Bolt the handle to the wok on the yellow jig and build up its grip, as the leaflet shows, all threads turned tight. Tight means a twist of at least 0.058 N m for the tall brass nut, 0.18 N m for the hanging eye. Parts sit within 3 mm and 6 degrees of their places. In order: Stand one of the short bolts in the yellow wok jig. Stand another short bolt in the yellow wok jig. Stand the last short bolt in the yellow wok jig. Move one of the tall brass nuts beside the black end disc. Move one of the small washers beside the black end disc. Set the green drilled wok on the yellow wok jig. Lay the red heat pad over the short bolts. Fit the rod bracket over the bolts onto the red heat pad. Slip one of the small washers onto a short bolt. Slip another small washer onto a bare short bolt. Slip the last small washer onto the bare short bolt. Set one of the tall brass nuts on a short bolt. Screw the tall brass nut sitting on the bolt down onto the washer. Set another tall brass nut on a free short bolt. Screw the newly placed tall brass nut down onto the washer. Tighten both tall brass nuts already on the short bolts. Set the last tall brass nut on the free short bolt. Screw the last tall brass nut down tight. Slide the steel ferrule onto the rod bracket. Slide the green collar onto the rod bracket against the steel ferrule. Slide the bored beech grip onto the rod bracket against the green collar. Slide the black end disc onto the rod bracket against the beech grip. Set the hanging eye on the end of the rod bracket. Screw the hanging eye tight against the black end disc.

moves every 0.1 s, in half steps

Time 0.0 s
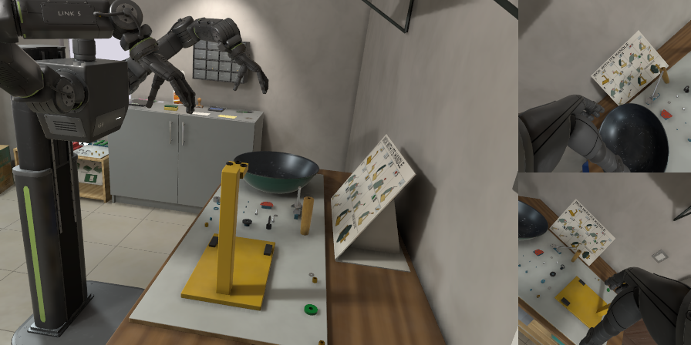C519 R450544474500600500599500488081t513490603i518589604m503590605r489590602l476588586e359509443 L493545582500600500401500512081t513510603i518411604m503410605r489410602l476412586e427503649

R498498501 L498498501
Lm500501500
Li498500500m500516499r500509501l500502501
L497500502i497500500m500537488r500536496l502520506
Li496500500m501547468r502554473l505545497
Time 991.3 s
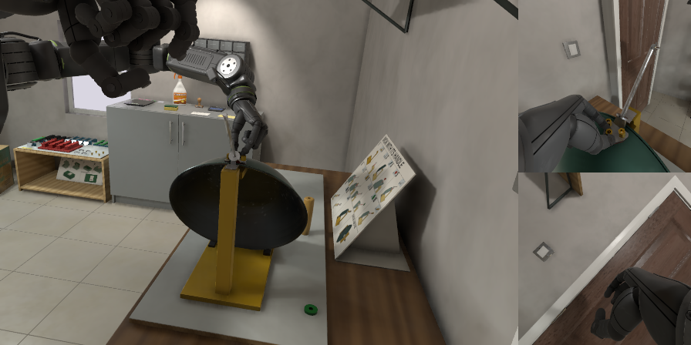C519 R483510320563577491576436489011t514523591i514556592m505536562r492534555l483533550e384526285 L492559443470585456417500556000t512470604i513452606m505463554r492466549l482465543e422518515

L498498501500498500500t500494498i501506498
L498498501500496500500t500498499i500502499
L497496502500494500500t500501500i500499500m500500501l500500501
L497496502500490500500t500501500i500499500
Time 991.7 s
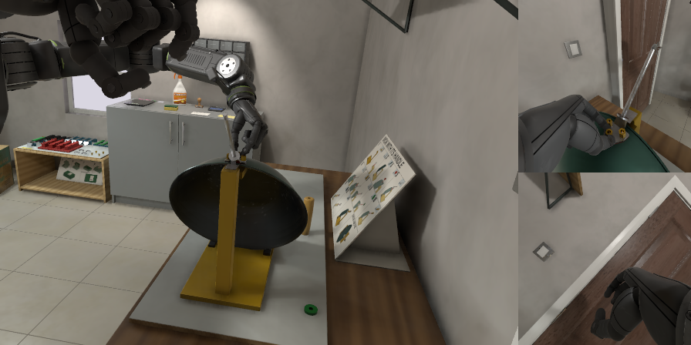C519 R483510320563577491576436489011t514523591i514556592m505536562r492534555l483533550e384526285 L492559443471585456416500554001t512471604i513451606m505463554r492465549l482465543e422518515

L494498502500466500500t501502500i500498500
L494500502500440500500t500502500i499498500
L489498502500420500500
L487496499499412498500i500498500
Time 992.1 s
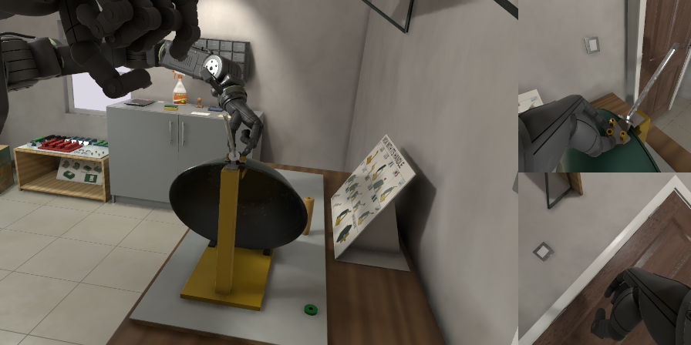C519 R483510320563577491576436489011t514523591i514556592m505536562r492534555l483533550e384526285 L492559444481585451406499534004t512473604i513450606m505463555r492465549l482465544e417515519

L487498499499410498500
L490496499499414498500r500500501e500472493
L496496501498438497500
L500496500498466497500i499499500
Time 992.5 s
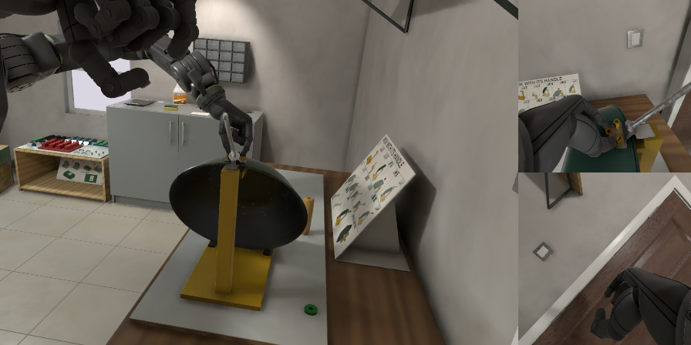C519 R483510320563577491576436489011t514523591i514556592m505536562r492534555l483533550e384526285 L491559444510585449402500481005t512473604i513448606m505463555r492465549l482465544e415510519

hold
hold
L497498499t502499500i500501500
Li500501500
Lt502495500i501506500m500501508r499501506l501502506
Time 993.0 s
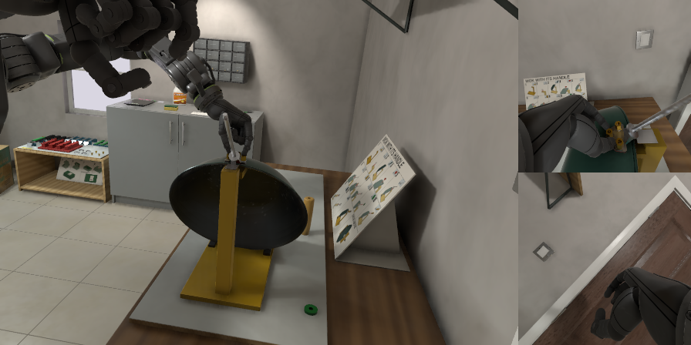C519 R483510320563577491576436489011t514523591i514556592m505536562r492534555l483533550e384526285 L491559444513585449403500476006t511473604i513448606m505463555r492465550l482465544e415510519

L497500499t502495500
Lt502495500i501506500m500500506
L499502498t501498500i500504499
L499502498500516500500t501494498i501508497m500500499r500500499l500500499
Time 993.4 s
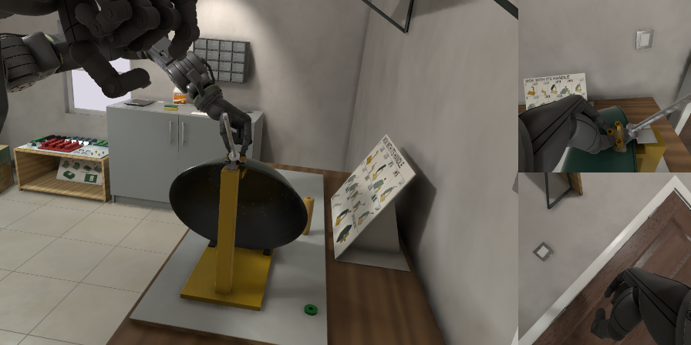C519 R483510320563577491576436489011t514523591i514556592m505536562r492534555l483533550e384526285 L491559444513585449403500476001t512471605i513451606m505463562r491466556l482467550e415510519

L502502499501546502500t502490496i502511495m500500497r500500497l500500498
L504502499501572502500e501520504
L507500500500588500500t501491497i502512496m500500497l501500498
L509500499499594498500t500492497i502511496m500500497r500500498l501500498
